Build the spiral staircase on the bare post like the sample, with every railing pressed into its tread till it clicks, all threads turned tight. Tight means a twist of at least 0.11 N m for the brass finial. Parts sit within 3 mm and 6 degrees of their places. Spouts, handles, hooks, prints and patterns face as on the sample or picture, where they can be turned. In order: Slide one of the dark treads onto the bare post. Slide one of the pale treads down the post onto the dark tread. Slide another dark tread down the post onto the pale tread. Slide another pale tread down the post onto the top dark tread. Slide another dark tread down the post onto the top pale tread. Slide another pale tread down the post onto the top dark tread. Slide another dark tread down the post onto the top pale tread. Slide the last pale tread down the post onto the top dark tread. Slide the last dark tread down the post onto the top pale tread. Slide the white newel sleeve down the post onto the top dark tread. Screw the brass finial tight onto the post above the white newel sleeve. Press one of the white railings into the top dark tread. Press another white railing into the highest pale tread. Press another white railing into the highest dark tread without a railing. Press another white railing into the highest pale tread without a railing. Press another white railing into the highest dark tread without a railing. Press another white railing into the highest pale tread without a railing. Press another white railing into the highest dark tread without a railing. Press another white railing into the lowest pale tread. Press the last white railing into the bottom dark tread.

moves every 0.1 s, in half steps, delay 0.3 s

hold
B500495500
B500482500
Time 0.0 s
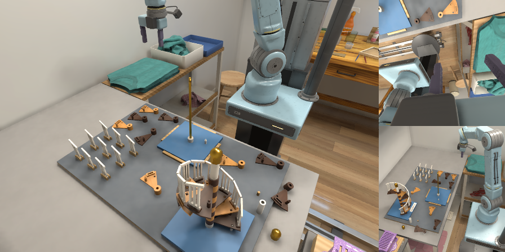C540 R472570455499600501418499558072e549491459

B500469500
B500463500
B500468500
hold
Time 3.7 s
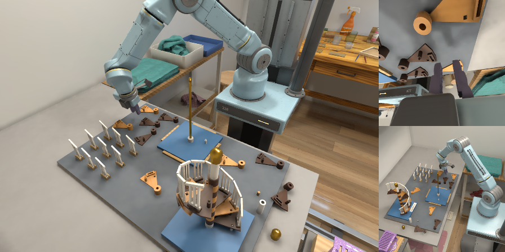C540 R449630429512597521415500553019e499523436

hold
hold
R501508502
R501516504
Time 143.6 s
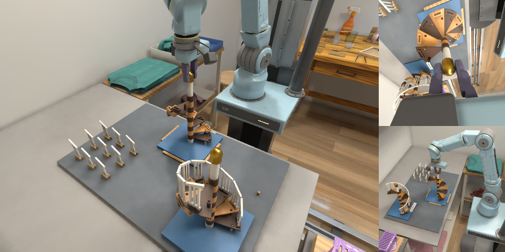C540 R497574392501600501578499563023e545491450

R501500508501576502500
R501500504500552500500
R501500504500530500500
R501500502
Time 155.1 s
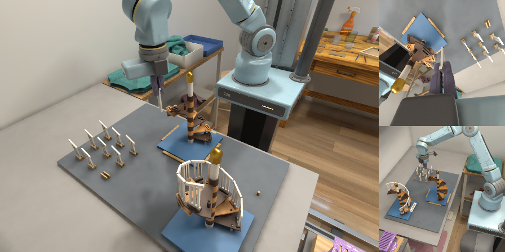C540 R481573377502600499417501445003e505492450

R515512508500482500500
R506510504501492497500
hold
R499500498500500500500
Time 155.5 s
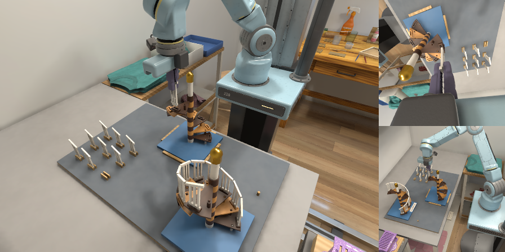C540 R488573380501600500439500421003e507490453

hold
hold
R498504501499502503500
R498506501499504503500
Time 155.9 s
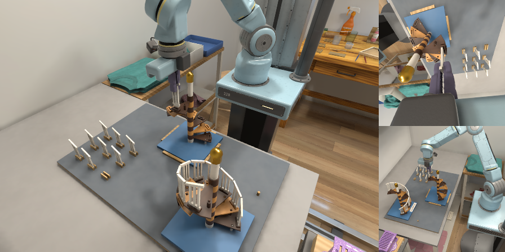C540 R489574380502600500441501419003e506491453

R500506500499502503500
R499508498
R500508500
R498506501
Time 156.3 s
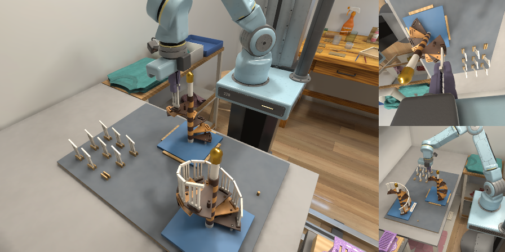C540 R489575380500600499440500420003e506490453

R500504500500502500500
hold
R500500500
hold
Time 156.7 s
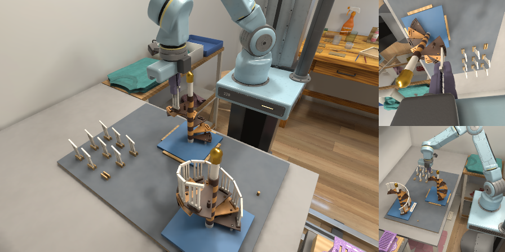C540 R489576380500600499440499420003e506491452

hold
R500506500
R500510500
R500514500
R500520500
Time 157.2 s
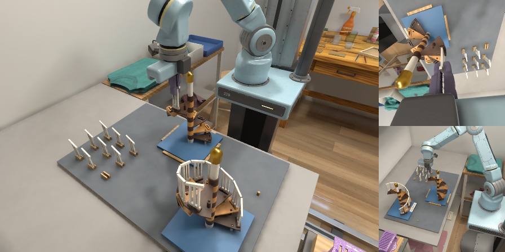C540 R489576380500600499439499421003e506491452

hold
hold
R500512500
R500508500
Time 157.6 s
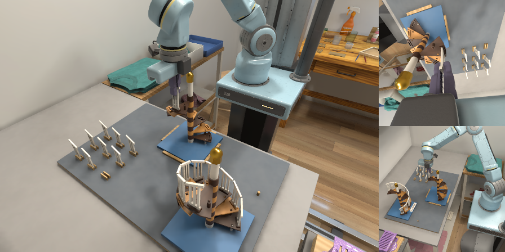C540 R489577380500600499439499421003e506491452

R500502500
R500498500
R500496500
hold
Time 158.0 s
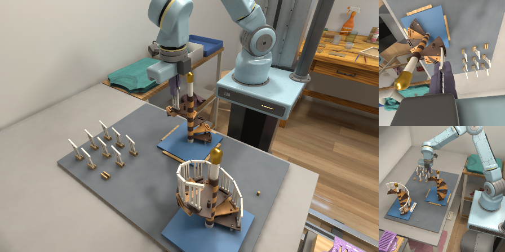C540 R489577380500600499439499421003e506491452

hold
R500496500500500500510
R500496500500500500508
hold
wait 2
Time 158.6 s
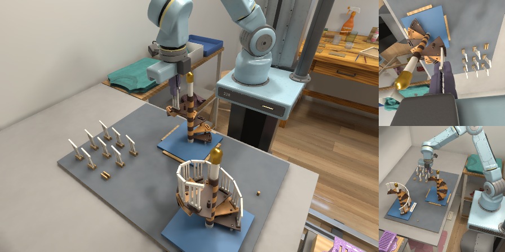C540 R489577380500600499439499421009e506491452

hold
R501492502
R504482505
R504472505
R501468502500502500500
R490474501500512500500
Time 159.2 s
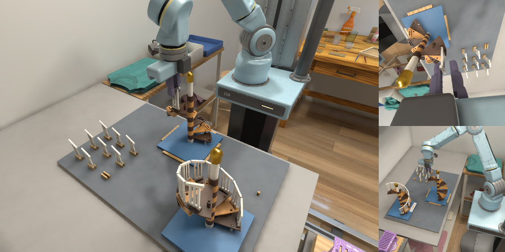C540 R489575381500600499439499421014e507490453

R478486503500524500500
R463492504500538500500
R453496505501552502500
R447500505501560502500e487512494
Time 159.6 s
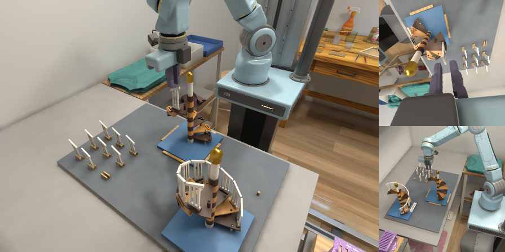C540 R488569381500600499434499425014e509488454

R445504506500564500500
R441510505500566500500
R444512504501566502500
R446516503501566502500
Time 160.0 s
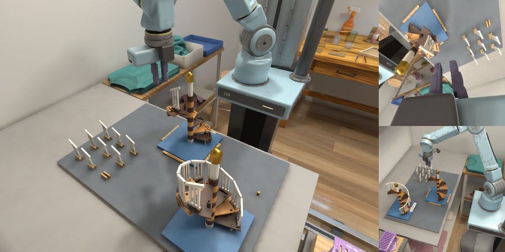C540 R477569383499600499410499456014e507490453

R447518505501564502500
R444522504501564502500
R446522503501564502500
R446526503500566500500e473528484
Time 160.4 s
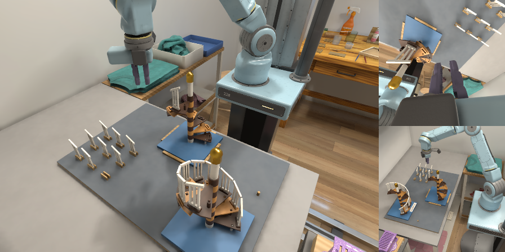C540 R465572384499600500400499505014e504493449

R446528503500566500500e472532486
R446532503501564502500
R448534502501562502500
R447536505501562502500
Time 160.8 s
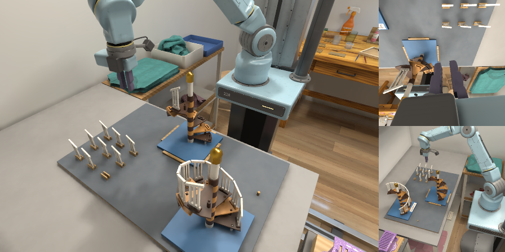C540 R453577385499600501414499552014e499499445

R447540505500564500500
R448542502500562500500
R446544503501560502500
R447548505501560502500
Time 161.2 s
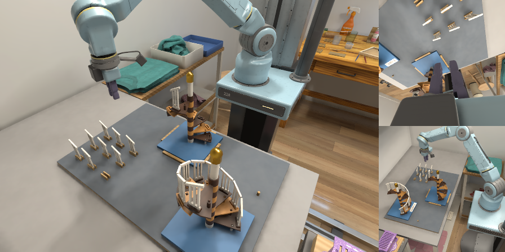C540 R442585386499600502448498585014e494507440

R448550507501560502500
R447552505500558500500
R445554506500558500500e468570485
R446558508501556502500
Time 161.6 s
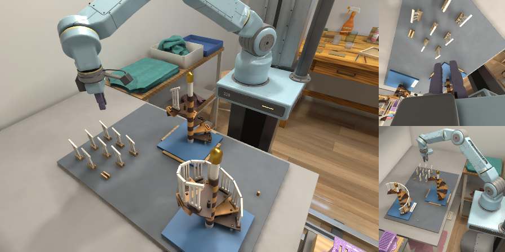C540 R430595387500600502491498600014e488518435

R448558509499554503500
R454556507498546501500
R460548507500538500500
R472536505501526502500
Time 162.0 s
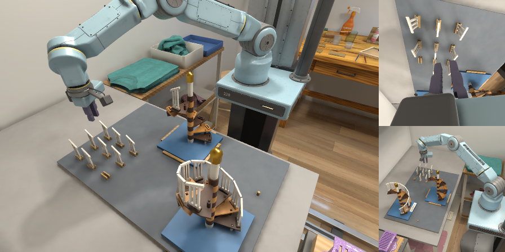C540 R418607388500600503534498594014e482534431

R484524503501514502500
R493512504500506500500
hold
hold
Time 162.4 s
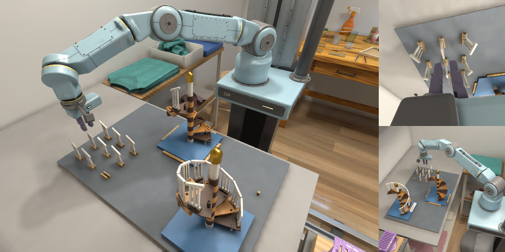C540 R411616389500600502557498582014e479546429

R500498500
R500500500
R500508500498500501500
R500518500
R501528502496500501500
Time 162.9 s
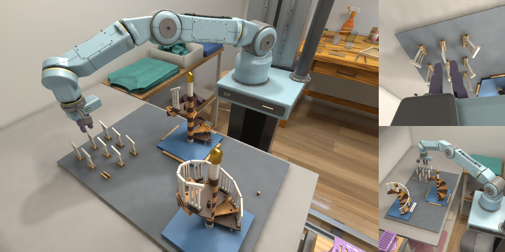C540 R410617390501600502558498581014e479547429

R501534502
R501528504499500503500
R503520503
hold
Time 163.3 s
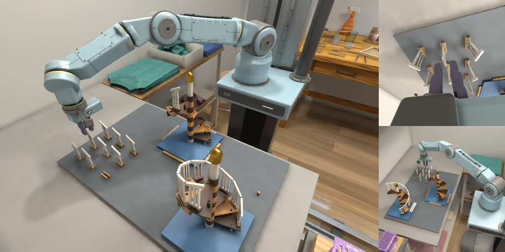C540 R410622390500600500558500582014e478548430

hold
hold
R500500500500500500486
hold
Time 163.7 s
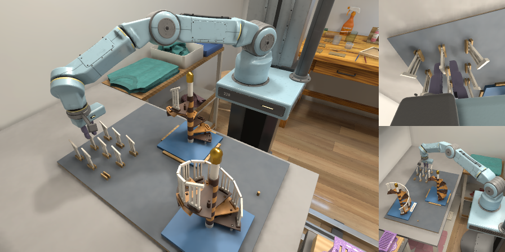C540 R411625391499600500558501581014e478548431

hold
hold
hold
hold
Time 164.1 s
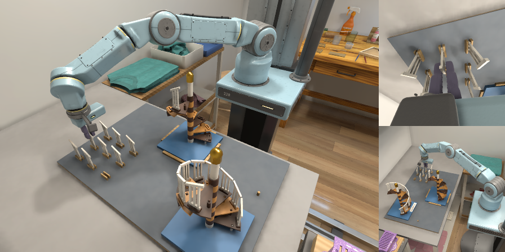C540 R411625391499600500558501581004e478548431

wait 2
R500490500
R502478499500498500500
R506468500500494500500
R513464500500486500500
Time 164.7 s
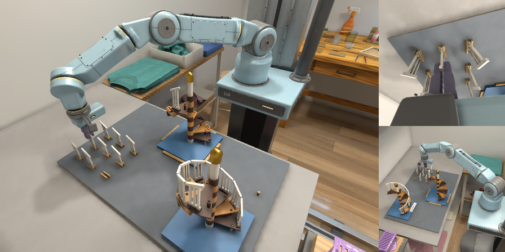C540 R411625391499600500558501581003e478547431

R525456498499472498500
R535446497499460498500
R544440498500450500500e519426525
R550438498500442500500
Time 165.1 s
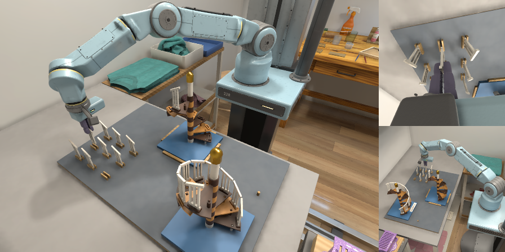C540 R414617390499600499548501588003e480539432

R552440499500440500500
R554442497500440500500
R554444497499440498500
R554448499499438498500
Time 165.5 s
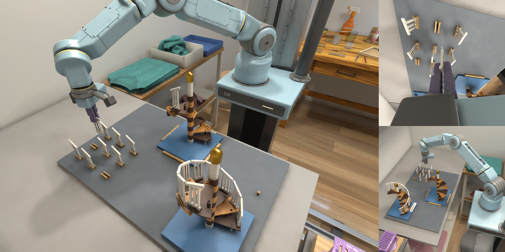C540 R424604390499600499509501600003e484523438

R556452498499438498500
R558456498500438500500
R558458498500436500500e524458528
R559460499499436498500
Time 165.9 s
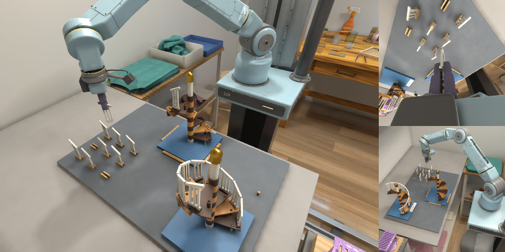C540 R436592389500600499463501593003e490510443

R558466498499438498500
R562470496500436500500
R563472498500436500500
R563476498499436498500
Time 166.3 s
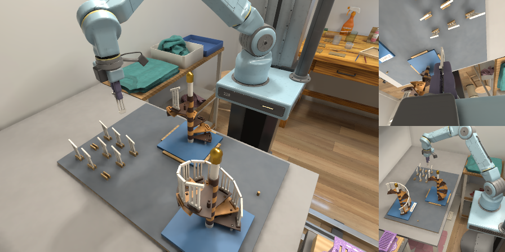C540 R449584389501600499424502565003e496502448

R566480497499436498500
R566486497499436498500e518478522
R569490498498436501500e516480522
R569496498500438500500
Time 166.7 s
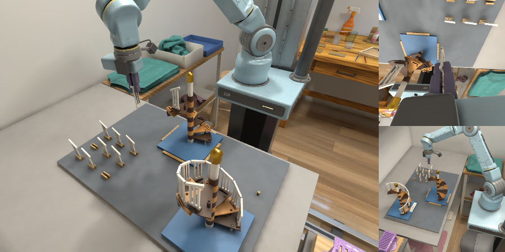C540 R463578388501600499403502522003e502495452

R563502498500444500500
R554508497499454498500
R538510500499468498500
R523510499500480500500
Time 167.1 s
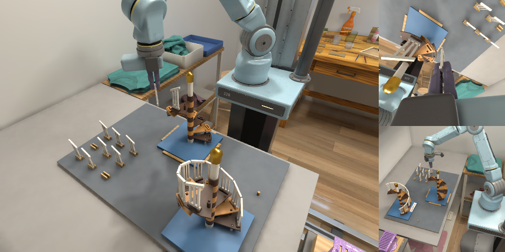C540 R478577387501600499403501476003e506491455

R510506499
hold
hold
hold
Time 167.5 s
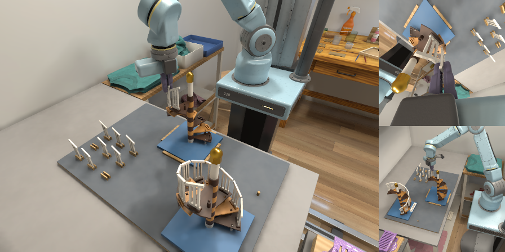C540 R483579387502600500408501460003e506490455

R500504500
R500506500501500502500
R498508501
R500506500
R500506500
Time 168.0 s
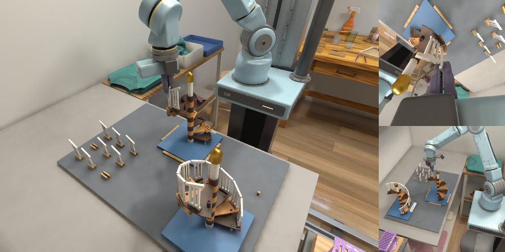C540 R483580387501600500408501460003e506490455

R500506500
hold
R500502500
hold
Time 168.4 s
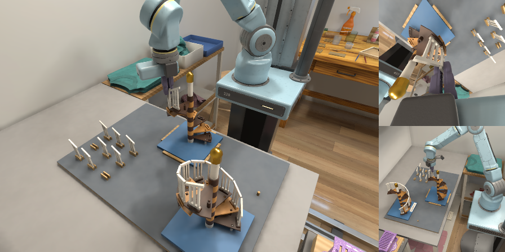C540 R483581387501600500408501460003e506490455

hold
R500506500
R500510500
R500514500
R500518500500500500500
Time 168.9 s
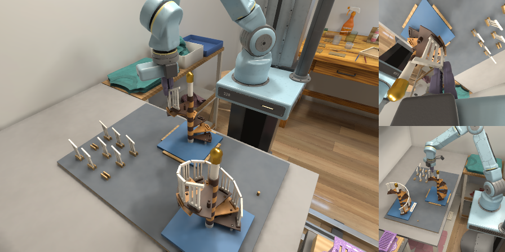C540 R483582387501600500408501460003e506491455

hold
hold
R500514500
R500508500
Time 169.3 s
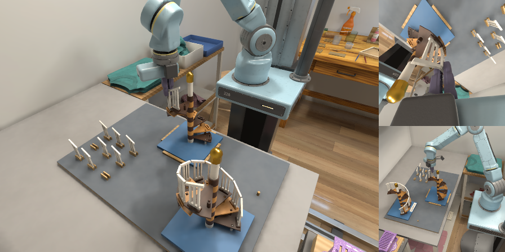C540 R483582387500600499408500460003e506491454

R500502500
R500498500
R500496500
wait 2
R500496500500500500510
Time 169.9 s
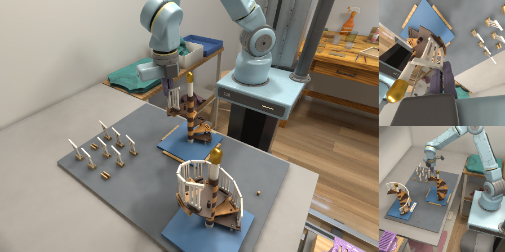C540 R483582387501600499408500460003e506491455

R500496500500500500508
R500498500
hold
hold
hold
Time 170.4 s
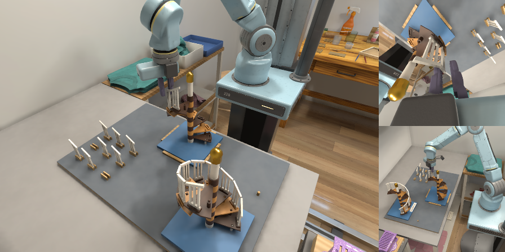C540 R483581387501600499408500460014e506490455

R503492501
R505482503
R505470503
R498464501500502500500
R480468496500510500500
R462476494498520501500e490508501
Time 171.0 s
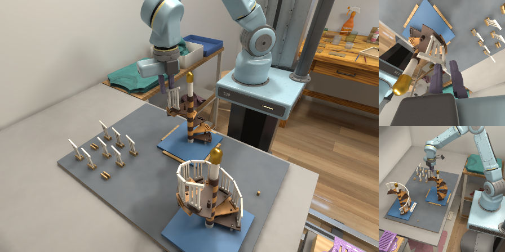C540 R484578388500600499408500460014e508489456

R442484485497532499500
R428488480496544499500
R422496475496550499500
R422502473496556501500
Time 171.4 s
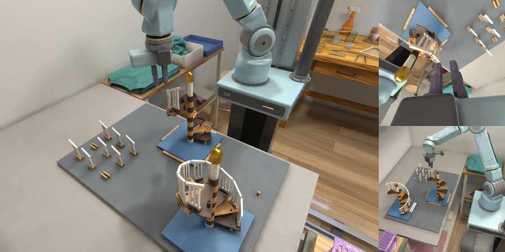C540 R476572386500600498403500474014e507490456

R423510473494558502500
R429518471494558502500
R432524472495560504500
R436528473495562504500
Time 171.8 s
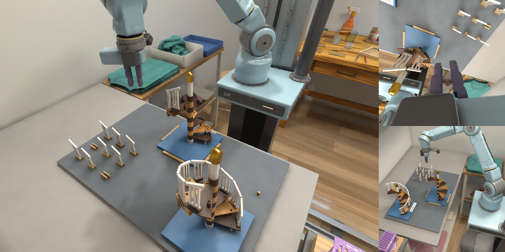C540 R459572381499600495401500515014e501496449

R441534473495562504500e477540468
R444538477496562506500e478542465
R446540476496562508500
R449542479496564508500
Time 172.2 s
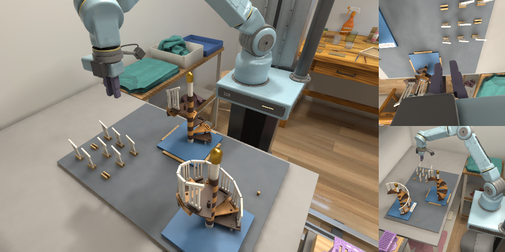C540 R445578375494600492418500557014e496505441

R451544480497564505500
R454548482498564507500
R457550485498564507500
R460550488498564507500
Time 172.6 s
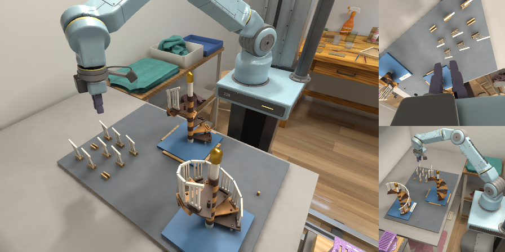C540 R434587370487599494454499589014e493514432

R461552490500564506500
R463554489501564508500
R464558493503564508500
R466558499503562508500
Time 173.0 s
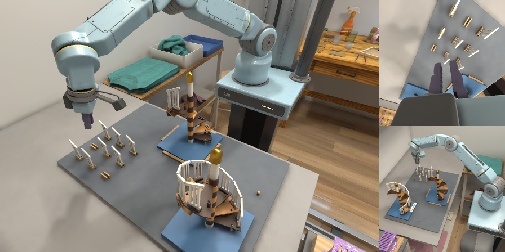C540 R425598367481598502500498600014e491526422

R471556501502556506500
R478550503501546504500
R484540503501530504500
R492528503501516502500
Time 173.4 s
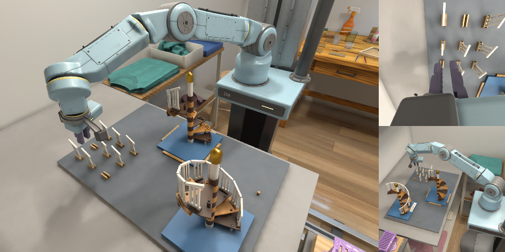C540 R418611367480597512545498589014e489545412

hold
R498504501
hold
hold
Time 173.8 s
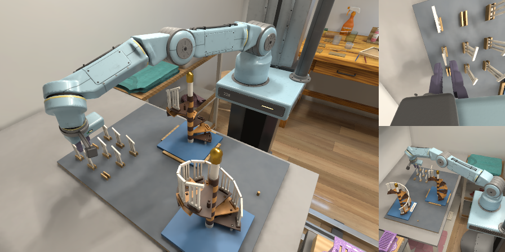C540 R416617367481597516558498581014e489555410

R500508500
R500520500498500501500
R501530502
R503532501496500501500
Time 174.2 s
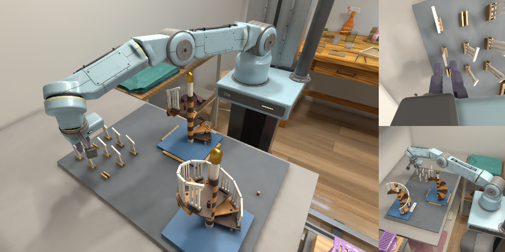C540 R416618367480597516558498581014e489556410

R503528503
R503518503
hold
hold
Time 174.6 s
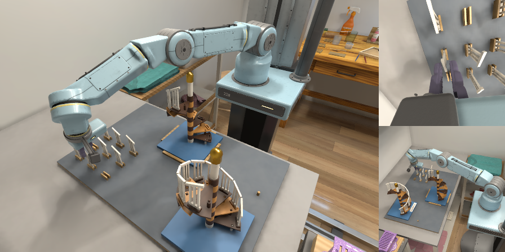C540 R416624368480597514558501581014e488555411

R501500502
R501502502500498500486
hold
hold
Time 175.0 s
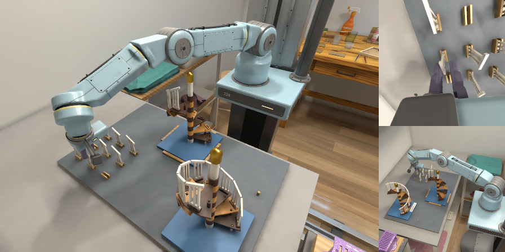C540 R416625368480597514558501581014e488555411

hold
hold
hold
hold
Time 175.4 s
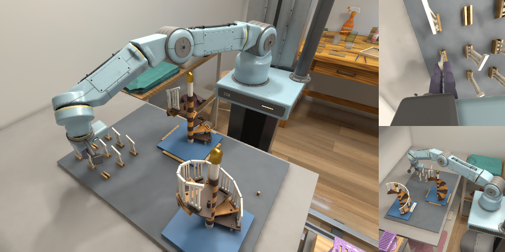C540 R416626368480597513557501582004e488554411

hold
R500488500
R500474500e496486508
R505464503500494500500
R512462504500488500500
R523450511500474500500
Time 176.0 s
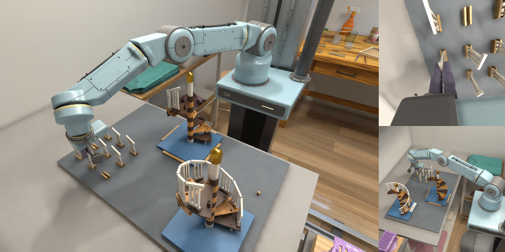C540 R416623368480597513557501582003e488553412

R534438518502462499500
R542430526500454500500
R546432529500450500500
R549434532499448498500
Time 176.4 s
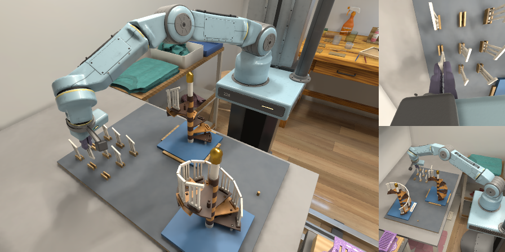C540 R421612370477597510541501591003e489535417

R549438534501446497500
R550440536502444499500
R552444537500446500500
R553448539499446498500e523436577
